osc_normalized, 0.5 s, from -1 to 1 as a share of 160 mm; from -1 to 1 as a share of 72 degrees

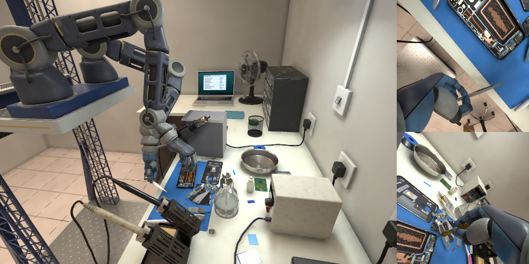R 644 -100 97, 10 -9 -99, 95 -29 13, 0, tips 17 34 103, 21 47 105, 5 44 105, -9 32 50. L 484 -117 24, 15 -94 -32, 10 -30 95, 0, tips 15 -31 90, 17 -43 92, 6 -37 58, -8 -34 51. Camera 813 -630 516, -21 87 -45, 98 20 -6

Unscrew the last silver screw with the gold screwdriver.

[0.003, -0.010, 0.001, -0.002, -0.001, 0.302, 1.00, 0.000, 0.000, 0.000, 0.000, 0.000, 0.000, 0.000, 0.000, 0.000, 0.000, 0.000, 0.000, 0.000, 0.000, 0.000, 0.000, 0.000, 0.000, 1.00, 0.000, 0.000, 0.000, 0.000, 0.000, 0.000, 0.000, 0.000, 0.000, 0.000, 0.000, 0.000]
